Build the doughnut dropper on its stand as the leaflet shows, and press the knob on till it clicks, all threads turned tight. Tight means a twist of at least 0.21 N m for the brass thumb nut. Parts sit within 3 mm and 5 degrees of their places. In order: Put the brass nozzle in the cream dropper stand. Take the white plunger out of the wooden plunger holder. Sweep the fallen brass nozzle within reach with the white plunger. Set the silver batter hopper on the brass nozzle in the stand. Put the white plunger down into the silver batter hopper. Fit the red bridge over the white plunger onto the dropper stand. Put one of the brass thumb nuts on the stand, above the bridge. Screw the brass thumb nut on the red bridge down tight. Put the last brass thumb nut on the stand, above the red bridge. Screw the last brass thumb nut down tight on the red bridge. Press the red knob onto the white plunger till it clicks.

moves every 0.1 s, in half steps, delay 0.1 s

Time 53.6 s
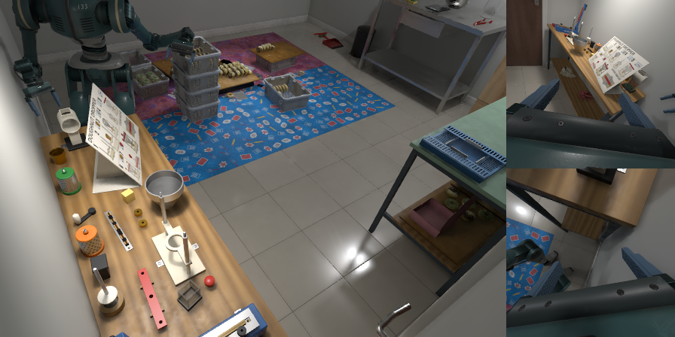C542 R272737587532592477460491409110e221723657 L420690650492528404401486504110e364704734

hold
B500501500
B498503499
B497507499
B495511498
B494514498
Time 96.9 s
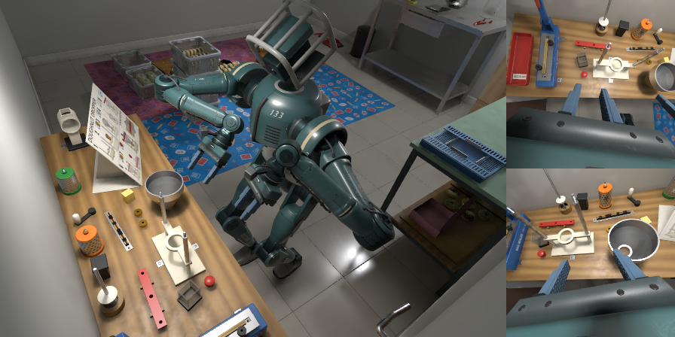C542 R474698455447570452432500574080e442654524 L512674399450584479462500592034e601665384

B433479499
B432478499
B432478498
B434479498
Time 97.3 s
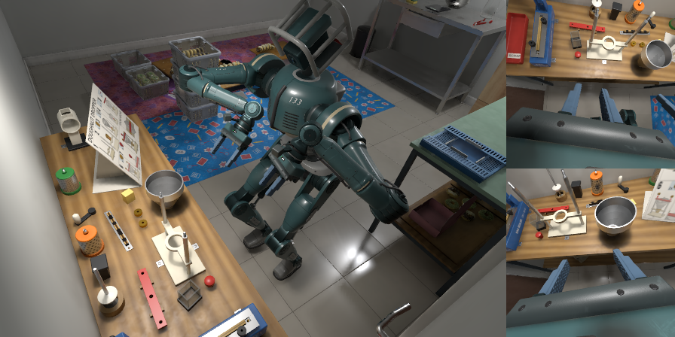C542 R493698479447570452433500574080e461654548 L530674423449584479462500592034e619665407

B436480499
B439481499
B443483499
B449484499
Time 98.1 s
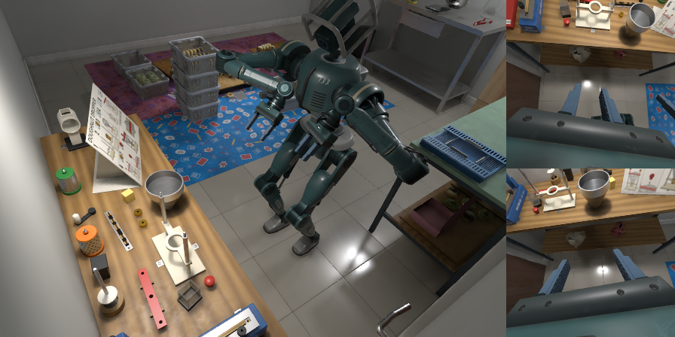C542 R522698517447570452433500574080e489654584 L558674460449584479462500593034e646665442

B487496500
hold
hold
hold
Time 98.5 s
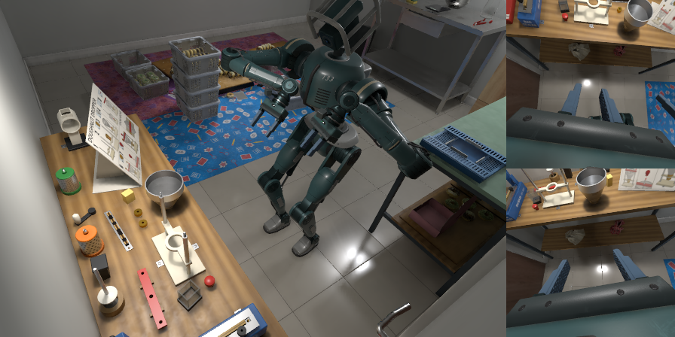C542 R525698520447570452433500574080e491654587 L561674464449584479462500593034e648665445

hold
hold
hold
R500504500 L500506500
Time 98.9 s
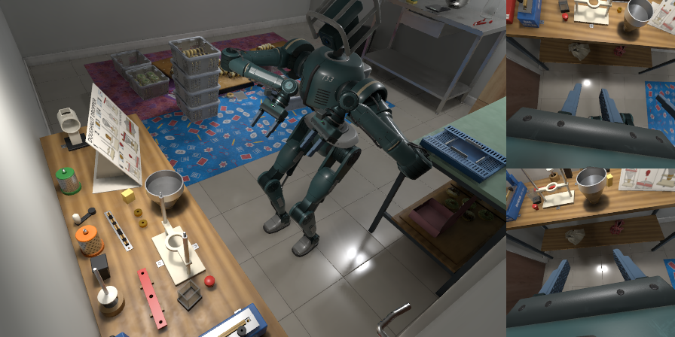C542 R525698520447570452433500574080e491654587 L561674464449584479462500593034e648665445

R500512500e500512500 L500512500e500512500
R500520500e500520500 L500520500e498522500
R500526500e500526500 L500526500e498528498
R500532500e500532500 L500532500e500532500
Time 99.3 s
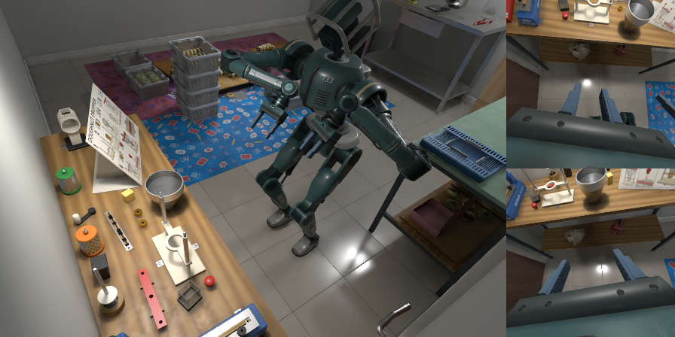C542 R525701520447570452433500574080e491657587 L561678464449584479462500593034e648668445

R500540500e500540500 L500538500e502538500
R500544500e500542500 L500544500e504538501
R500552500e500548500 L500552500e508540500
R500548500e500548500 L500548500e504544499
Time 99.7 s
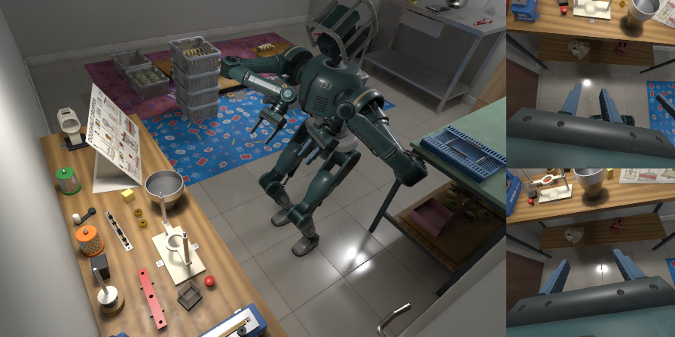C542 R525710520447570452433500574080e491666587 L561687464449584479462500593034e649676445

R500548500e500548500 L500548500e500548500
R500546500e500546500 L500546500e500548500
R500546500e500544500 L500546500e500546500
R500544500e500544500 L500542500e498544500
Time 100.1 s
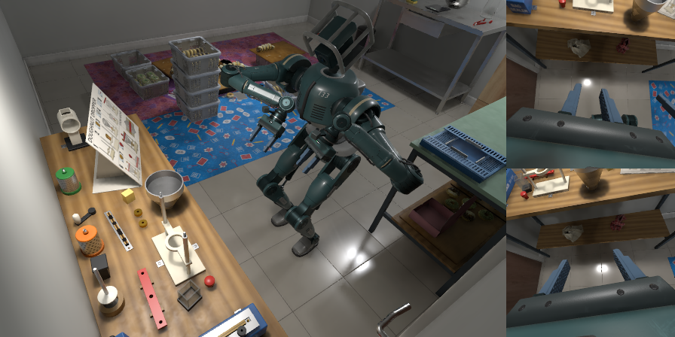C542 R525721520447570452433500574080e491676587 L561697464449584479462500593034e649686445

R500540500e500540500 L500540500e500540500
R500538500e500538500 L500538500e500538500
R500538500e500538500 L500538500e500538500
R500532500e500534500 L500534500e498536498
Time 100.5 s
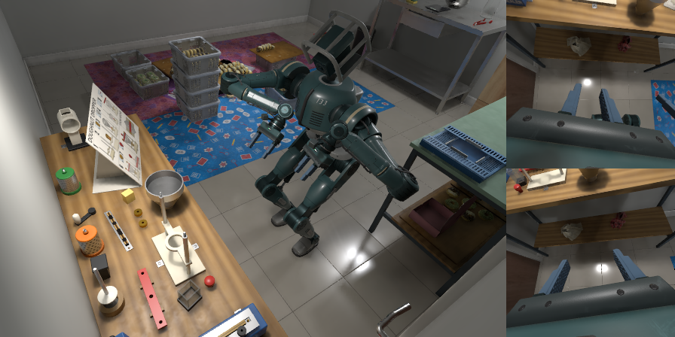C542 R525729520447570452433500574080e491683587 L561704464449584479462500593034e649693445

R500538500e500538500 L500538500e498540498
R500544500e500544500 L500544500e500544498
R500548500e500548500 L500548500e500548500
R500546500e500548500 L500548500e500548500
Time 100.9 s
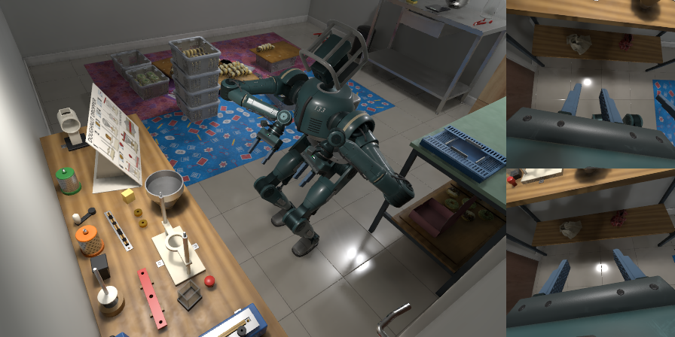C542 R525738520447570452433500574080e491694587 L561714464449584479462500593034e649704445

R500548500e500548500 L500546500e500546500
R500544500e500544500 L500544500e498546500
R500542500e500542500 L500542500e500542500
R500538500e500540500 L500540500e500540500
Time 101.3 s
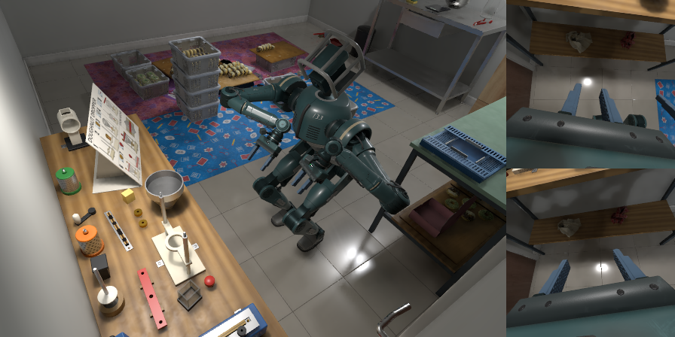C542 R525748520447570452433500574080e491703587 L561724464449584480462500593034e649714445

R500540500e500540500 L500538500e500540500
R500536500e500536500 L500536500e500536500
R500536500e500534500 L500536500e502534500
R500540500e500538500 L500540500e502538500
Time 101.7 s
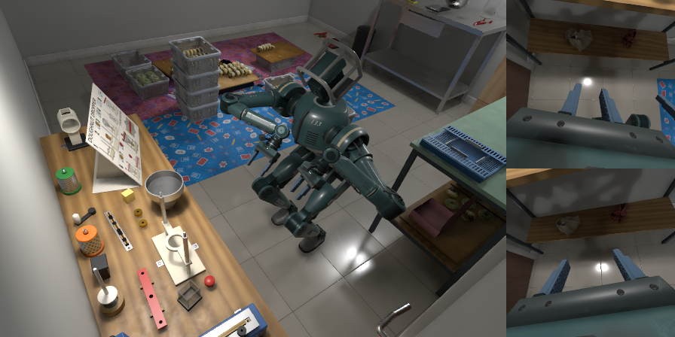C542 R525756520447570452433500574080e491711587 L561732464449584479462500593034e649721445

R500542500e500542500 L500540500e500542500
R500534500e500536500 L500534500e500536500
R500530500e500530500 L500530500e500530498
R500538500e500536500 L500538500e502536498
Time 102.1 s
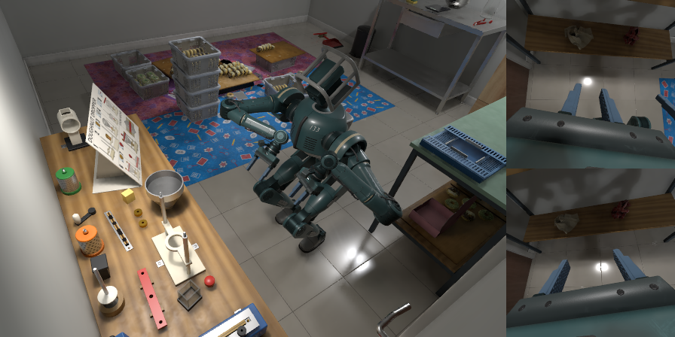C542 R525764520447570452433500574080e491719587 L561740464449584480463500593034e649729445

R500546500e500546500 L500546500e500546500
R500546500e500546500 L500546500e500548500
R500540500e500542500 L500542500e498544500
R500540500e500540500 L500540500e500540500
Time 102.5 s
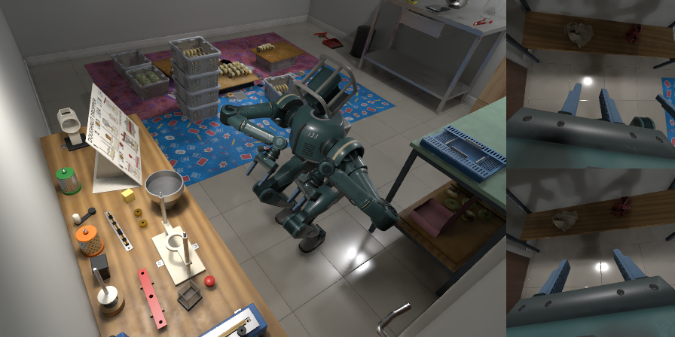C542 R525773520447570452433500574080e491728587 L561749464449584480462500593034e649739445

R500538500e500538500 L500538500e500538500
R500538500e500538500 L500536500e500536498
R500540500e500540500 L500540500e500540500
R500540500e500540500 L500540500e498542500
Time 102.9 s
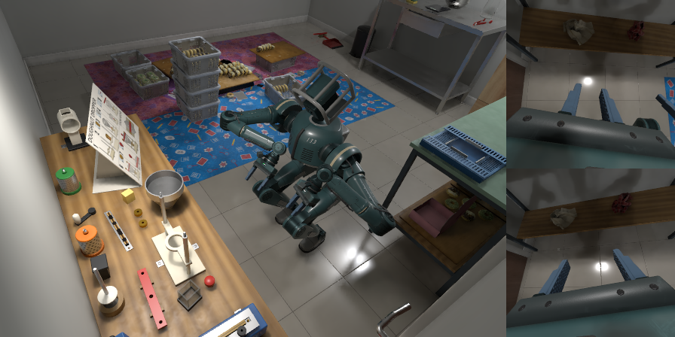C542 R525781520447570452433500574080e491737587 L561757464449584479462500593034e649747445

R500536500e500536500 L500538500e500538500
R500530500e500534500 L500530500e496536499
R500522500e500528500 L500522500e491536496
R500514500 L500514500e491526498
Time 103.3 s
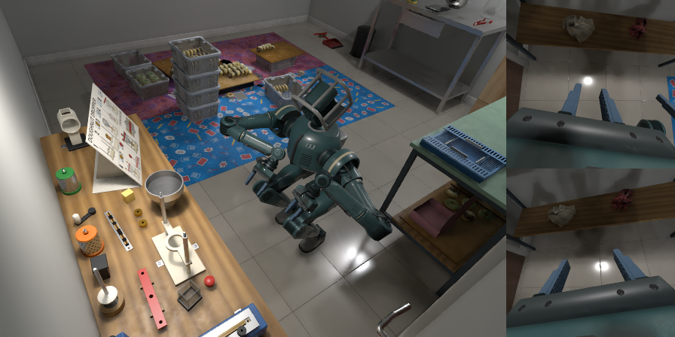C542 R525788520447570452433500574080e491744587 L561764464449584480462500593034e648755445

R500506500 Le500508500
hold
hold
hold
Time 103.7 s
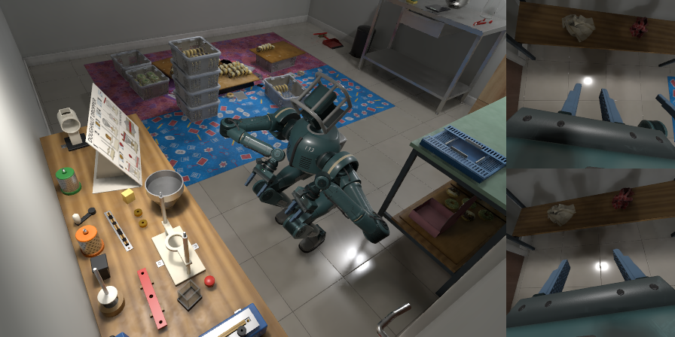C542 R525789520447570452433500574080e491745587 L561765464449584479462500593034e648756445

hold
R500502500
R502504498499502496500
R502510491496504489500
R503518483494508479500
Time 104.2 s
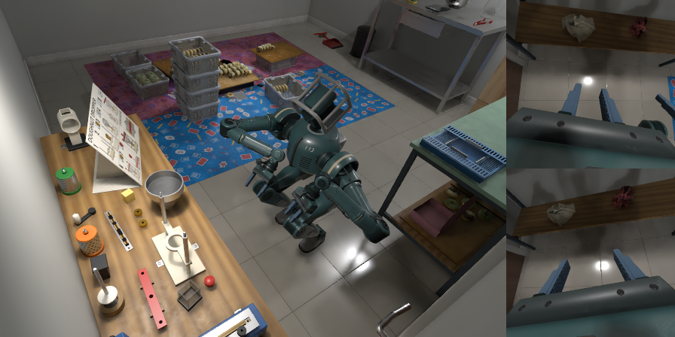C542 R525790519448571452434503575080e491746587 L561766464449584479462500593034e648756445

R504526477492514467500
R504532469487520456500
R503536463484524448500
R498540458482530440500e499574529
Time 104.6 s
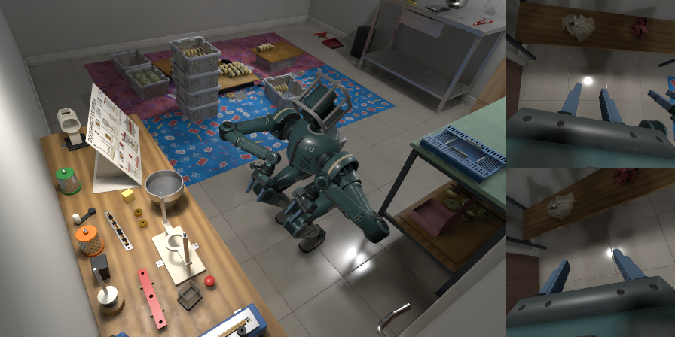C542 R526797513465580452450528582080e490756590 L561766464449584479462500593034e648756445

R492546457481538434500e504582532
R479550457480544428500e510588541
R465554458479550425500e513588548
R450560465477556425500e521588555
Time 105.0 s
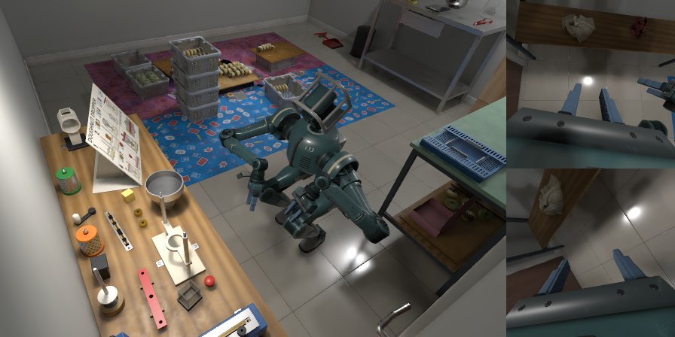C542 R522807504492584447499553585080e491773598 L561766464449584479462500593034e648756445

R436568476478562427500e526584558
R420576489480566428500e533580563
R405588506482570430500e537574566
R397594524482570436500e542566567
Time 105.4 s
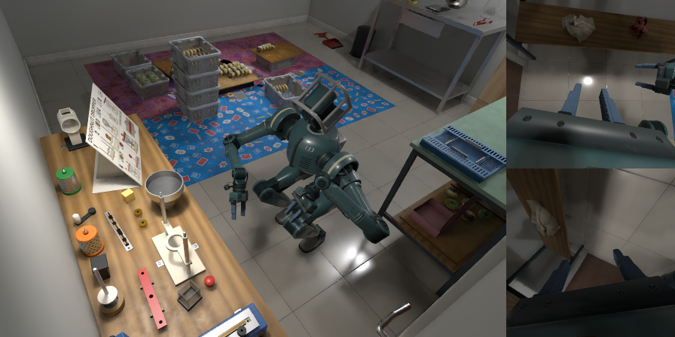C542 R506823501506576435564547561080e498790611 L561766464449584479462500593034e648756445

R394602543485572444500
R398602561487568452500
R400604574490566457500
R408598585491560465500
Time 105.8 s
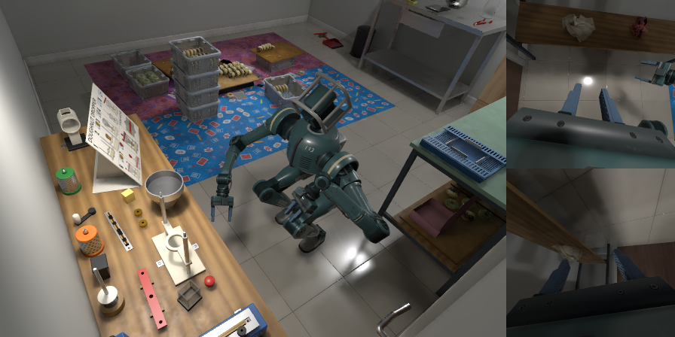C542 R484844513498568427597520515080e507800625 L561766464449584479462500593034e648756445

R423588586493554473500
R436574582496546480500
R453560570497536484500
R464544556498526490500
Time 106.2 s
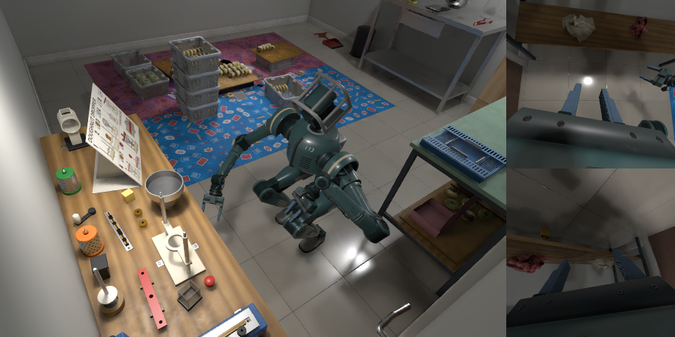C542 R470861530484566427598502481080e513804634 L561766464449584479462500593034e648756445

R479528537499516494500
R493512516500508498500
hold
hold
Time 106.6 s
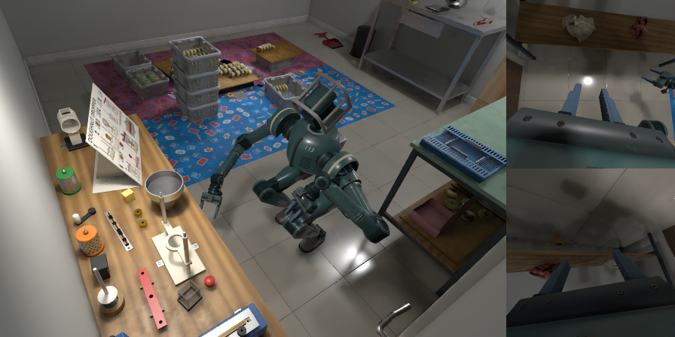C542 R467865535480566428596500473080e515805636 L561766464449584479462500593034e648756445

hold
hold
hold
R500500498
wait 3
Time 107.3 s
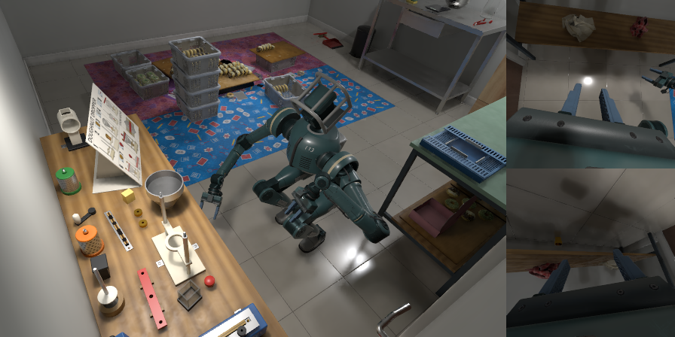C542 R467864534480566428596500473080e515805636 L561766464449584479462500593034e648756445

R500496500 L500498500
R500492500e500492500 L500492500e500492500
R500484500e500484498 L500484500e500484500
R500476500e500476498 L500476500e502474500
R500470500e500468498 L500470500e502468500
